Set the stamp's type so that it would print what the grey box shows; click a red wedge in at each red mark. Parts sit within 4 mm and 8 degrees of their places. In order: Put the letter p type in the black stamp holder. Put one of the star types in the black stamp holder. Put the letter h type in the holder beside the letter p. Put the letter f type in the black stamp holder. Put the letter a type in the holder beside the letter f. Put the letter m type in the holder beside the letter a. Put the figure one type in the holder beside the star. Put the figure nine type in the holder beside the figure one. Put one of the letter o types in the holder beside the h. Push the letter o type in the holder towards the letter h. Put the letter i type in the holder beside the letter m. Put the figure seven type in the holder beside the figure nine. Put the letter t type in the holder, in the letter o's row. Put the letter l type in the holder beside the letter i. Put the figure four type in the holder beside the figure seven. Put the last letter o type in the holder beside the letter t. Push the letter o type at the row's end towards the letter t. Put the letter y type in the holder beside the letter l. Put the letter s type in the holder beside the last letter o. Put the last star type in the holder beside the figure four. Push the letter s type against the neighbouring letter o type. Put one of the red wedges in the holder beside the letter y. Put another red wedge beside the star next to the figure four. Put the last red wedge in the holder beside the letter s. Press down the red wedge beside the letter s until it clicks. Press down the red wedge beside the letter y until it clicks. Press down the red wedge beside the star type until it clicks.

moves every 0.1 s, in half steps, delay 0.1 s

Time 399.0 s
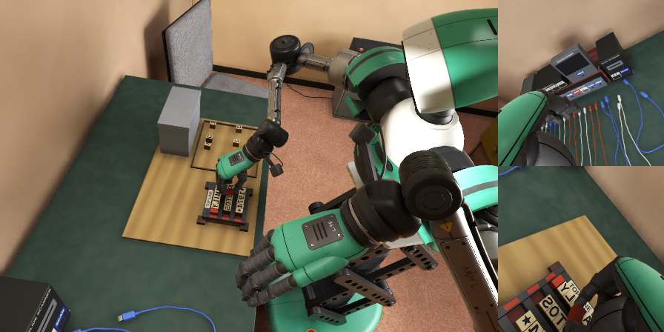C548 R512705406501600500402501481007t516531624i515561625m506544567r490540559l479540553e547647500 L528615307501600500598499519096t515512623i521394624m504394625r487393622l472396602e604622274

R542520442500548500500
R524532472502526499500m500501498l500501499
R508534494m500501498r500501499l500501499
R503528501
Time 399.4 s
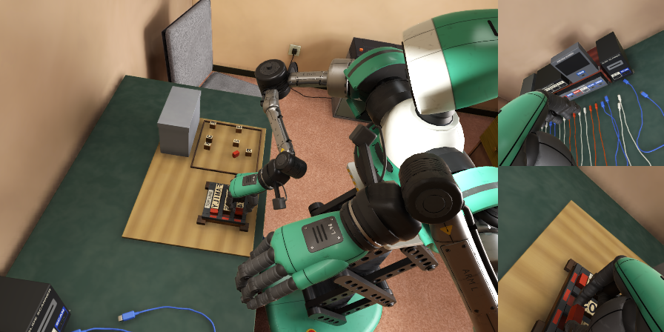C548 R519709395500600501401500511007t516531624i516562625m506544564r490541557l478541551e537656478 L528615306501600500598499519096t515512623i521394624m504394625r487393622l472396602e604622274

R501516502500500500500
Rr499501499
hold
hold
